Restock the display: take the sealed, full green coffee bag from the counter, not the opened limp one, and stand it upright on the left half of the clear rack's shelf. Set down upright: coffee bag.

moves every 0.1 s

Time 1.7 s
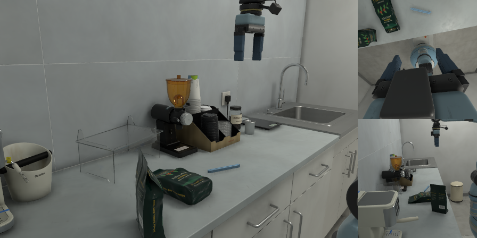C514 R550502470500600500571500571094e631458396

R500499500
R497500497
R493503493
R484508485500501500500
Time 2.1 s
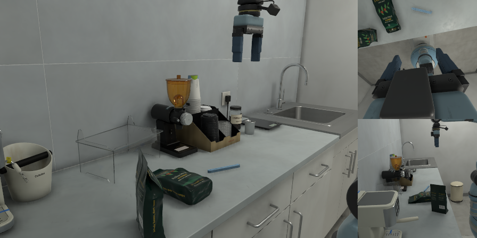C514 R548504468500600500571500570094e631458396

R476513478500502500500
R469518472500504500500
R465520469500506500500
R462520467500508500500
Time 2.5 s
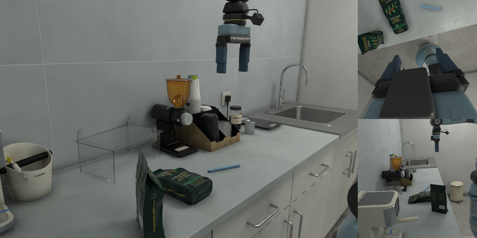C514 R534512456501600500576499565094e629458397

R463520466500509500500
R463521466500510501500
R462521466500510501500
R463520467500510501500
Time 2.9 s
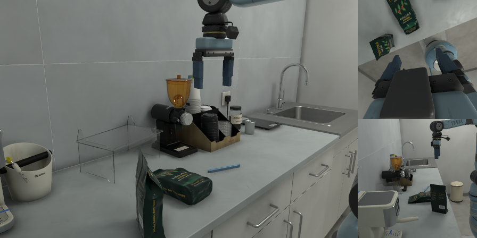C514 R518521441500600501585499553094e623458401

R463521467499510500500
R463521467499510500500
R462522467500510501500
R463522467500510501500
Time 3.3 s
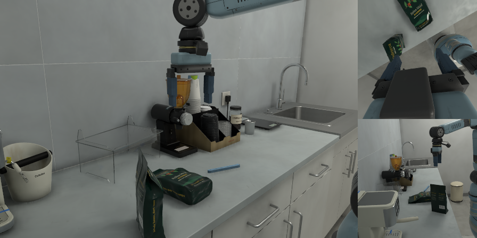C514 R502531427500600500592500540094e612458407

R464523467500509501500
R464524468500508500500
R464524467500507500500
R466524470500505501500
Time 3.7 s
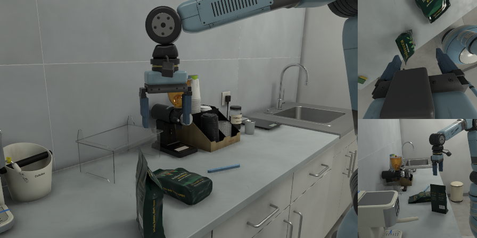C514 R486542413501600500596499529094e597461413

R470523472499503501500
R477518478
R483514485500501500500
R492507492
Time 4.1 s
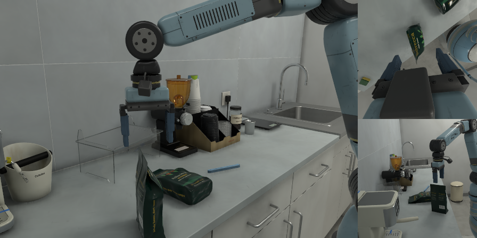C514 R477550405501600500596499527094e585464415

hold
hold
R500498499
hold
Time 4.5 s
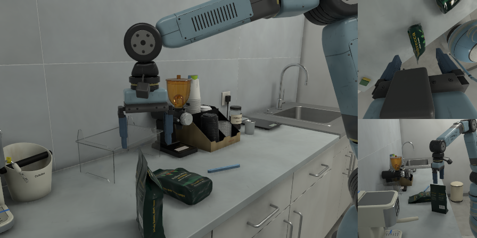C514 R477550405500600500596500527094e584464415

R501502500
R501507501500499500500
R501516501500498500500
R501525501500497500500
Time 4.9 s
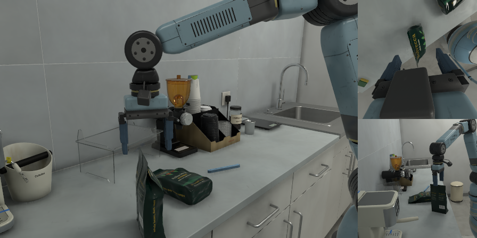C514 R477555405500600500596500529094e583465416

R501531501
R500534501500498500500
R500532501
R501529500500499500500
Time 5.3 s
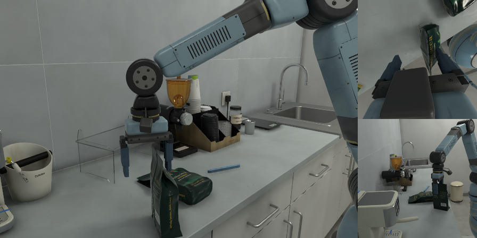C514 R477570406500600500595500531094e578466417

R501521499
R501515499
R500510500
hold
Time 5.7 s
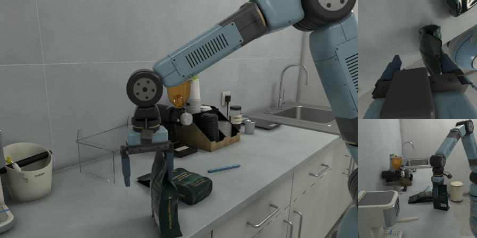C514 R477574406501600501595498531094e576468418

hold
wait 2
R501497500
R503491500
R510490502
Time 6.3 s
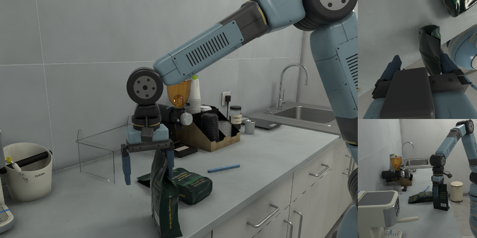C514 R478573406502600501595498531094e577467418

R516493504499501502500
R520500505
R518506505
R514509504
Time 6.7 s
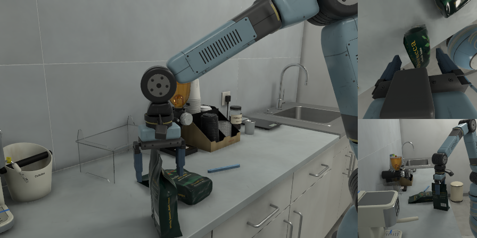C514 R485573408500600500595500531094e584464416

R508508502
R504504500
R501500500
hold
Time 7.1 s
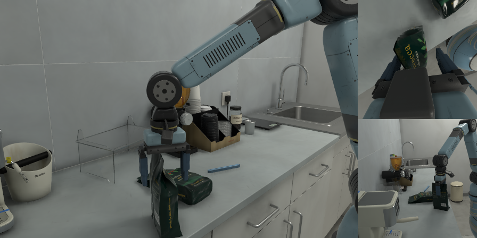C514 R487576409500600500595500531094e585464416

hold
hold
hold
R500498499
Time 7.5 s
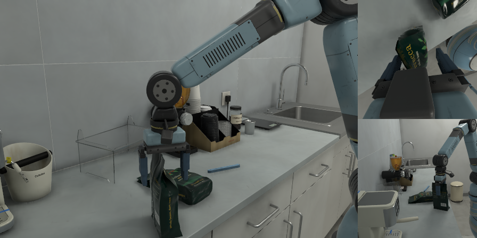C514 R487576409500600500595500531094e585464416

hold
R501498499
hold
hold
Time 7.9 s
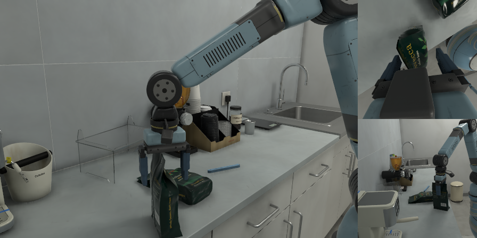C514 R487575409500600500595500531094e585464416

hold
hold
hold
hold
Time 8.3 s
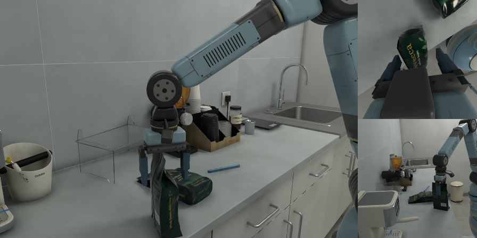C514 R487575409500600500595500531094e585464416

hold
hold
hold
R500498500
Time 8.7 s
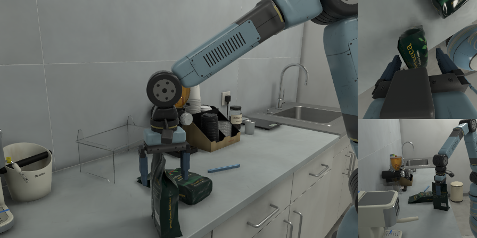C514 R487575409500600500595500531094e585464416

hold
hold
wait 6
R500499499500500500460
R500499499500500500460
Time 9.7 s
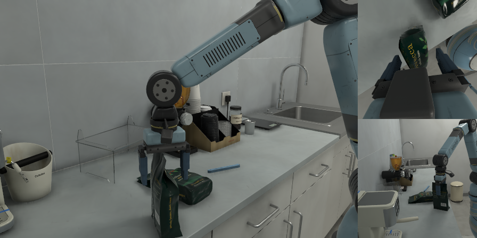C514 R487575409500600500595500531094e585464416

R500499500500500500460
hold
R501499500500500500460
R501498499500500500460
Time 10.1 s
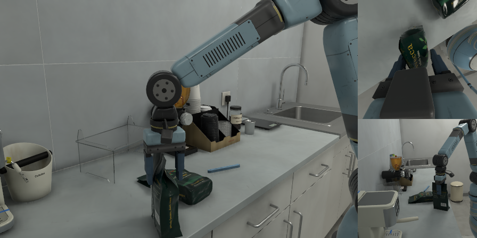C514 R487575409500600500595500531062e585464416

R501498499500500500460
R500499500500500500460
R500499500
hold
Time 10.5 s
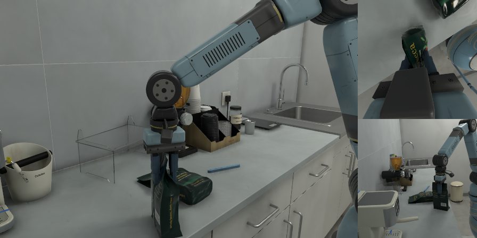C514 R487575409500600500595500531030e585464416

hold
hold
R500497500
R500491500
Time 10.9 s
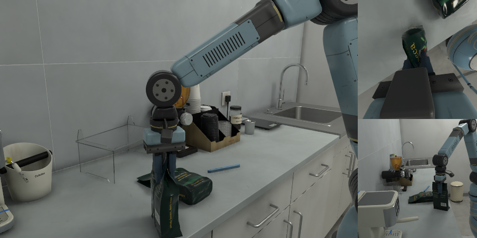C514 R487575409500600500595500531023e585464416

R501483499500500500493
R501470499
R501458500
R500448501501501500500
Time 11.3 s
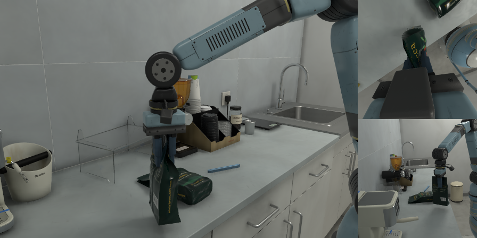C514 R487562409500600500595500530022e589463415

R498445503500502500500
R493447511500504500500
R487452521500506500500
R482461530500510500500
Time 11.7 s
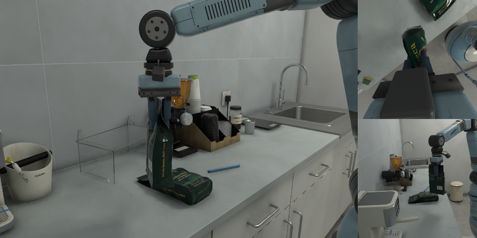C514 R483541415500600500597500523022e593462414

R477470538500513500500
R474479542500515500500
R473486545501516500500
R472492545501516500500
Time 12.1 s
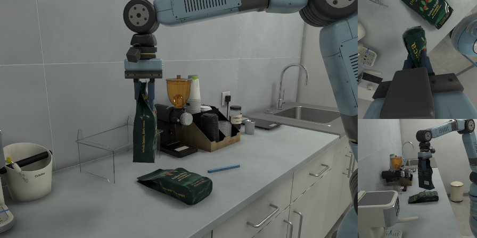C514 R472533433500600500600500501022e583465420

R472495545500516500500e470515523
R472497546500517500500
R472497547501517501500
R472498545501516500500
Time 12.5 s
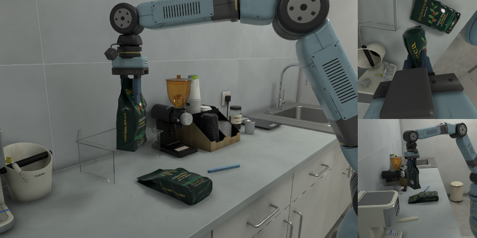C514 R459533453500600500597500476022e570472429

R472497545500516500500
R471498545500516500500
R472497545501515501500
R472498545501512501500
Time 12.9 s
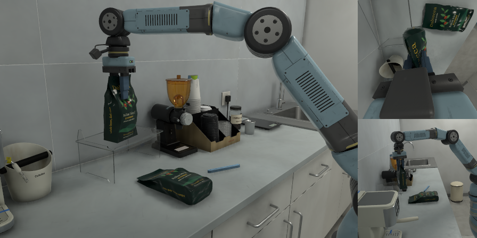C514 R447533473500600500589500455022e554484438

R473499545500509500500
R475505540500506500500
R479508534
R487509522501501500500
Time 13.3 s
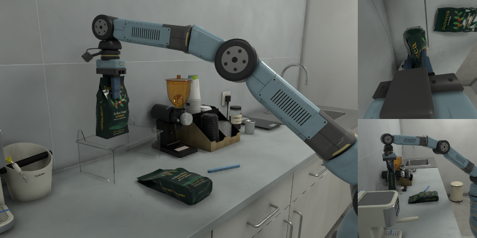C514 R436536489500600500586500449022e537502448

R494510511
R499504502
R501500500
hold
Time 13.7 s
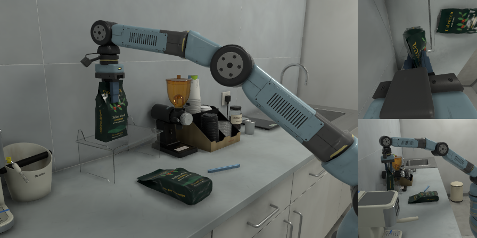C514 R435540491501600500586499448022e535506449

hold
hold
hold
hold
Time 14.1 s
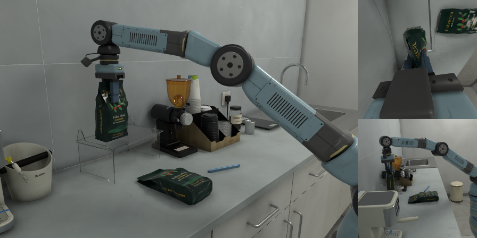C514 R435540491501600500586500448022e535506449

hold
R501496499
hold
hold
